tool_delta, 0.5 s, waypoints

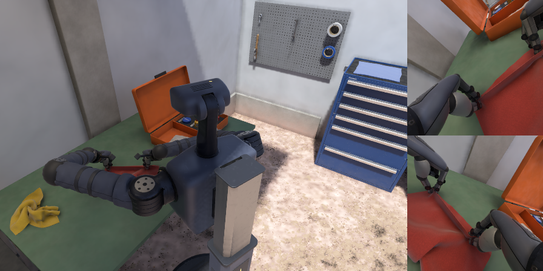R -301 975 1087, -22 97 4, -44 -14 89, 0, tips 13 37 125, 24 47 125, 6 49 126, -10 43 56, -22 42 51. L -499 974 1079, 1 99 11, -7 11 -99, 0, tips 16 -38 125, 24 -49 125, 6 -48 126, -10 -43 56, -22 -41 51. Base. Camera 1803, 0 58 82, 100 -1 0

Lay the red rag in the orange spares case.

R498500500496499502558t501471499i501536502m501535499r500498506l501497507 L501500500504500500559t499530499i501465501m500465500r500502506l501502506 B500500499
